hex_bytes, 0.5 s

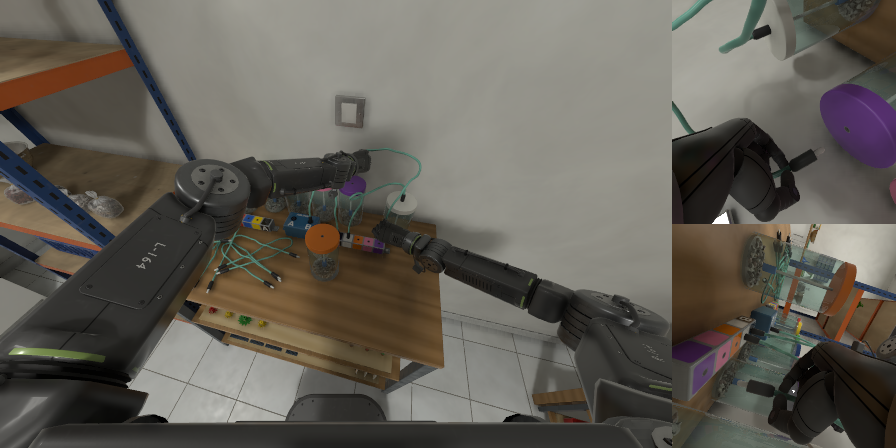R 147 556 473, -9 40 91, -98 -17 -3, 0, tips 15 30 91, 16 44 92, 6 38 52, -8 36 47, -19 36 43. L 59 411 627, -18 35 92, -98 -11 -15, 0, tips 15 -30 91, 16 -44 92, 6 -38 53, -8 -36 47, -18 -35 42. Base. Head 0 49. Camera 672, 0 75 66, 100 0 0

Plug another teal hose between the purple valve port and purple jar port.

9227BB89681E8EB81CFFF80080080080080080080080080080080080080080080092B7EA87A87176B6B4FFF800800800800800800800800800800800800800800800800800800800800
